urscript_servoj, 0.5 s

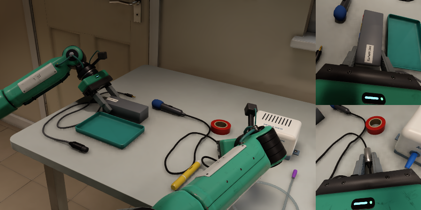R joints 78 -23 -46 18 -91 66 -68, 733 292 16, -4 82 -58, 100 5 0, 18. L joints -22 55 50 107 -81 84 -44, 442 573 24, 58 -49 -65, -64 -76 1, 55. Torso joints 400. Camera 398 -405 537, 17 87 -46, 98 -18 3
servoj([1.3560, -0.3950, -0.7972, 0.3219, -1.5838, 1.1471, -1.1845]) # right
rq_move(212) # right
servoj([-0.3855, 0.9608, 0.8704, 1.8613, -1.4068, 1.4716, -0.7722]) # left
rq_move(128) # left
set_torso([0.400])

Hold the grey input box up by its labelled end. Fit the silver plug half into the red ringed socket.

servoj([1.3692, -0.3945, -0.7983, 0.3244, -1.5826, 1.1567, -1.1700]) # right
rq_move(232) # right
servoj([-0.3808, 0.9738, 0.8788, 1.8610, -1.3975, 1.4799, -0.7591]) # left
rq_move(152) # left
